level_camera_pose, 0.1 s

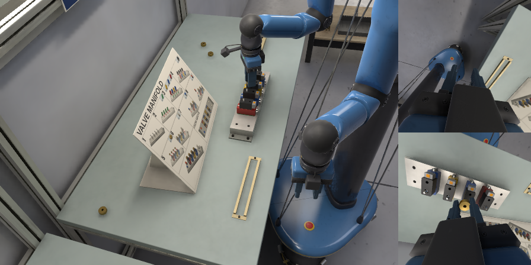R 116 818 1000, 1 100 0, 17 0 -98, 25. L 216 813 512, 0 100 0, -99 0 13, 36. Base. Camera 953, -6 73 68, 100 9 0
R529704500501600500517500402025 L554703378500600500401500513036 B500500500

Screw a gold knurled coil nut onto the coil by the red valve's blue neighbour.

R526706498500600500528500404000
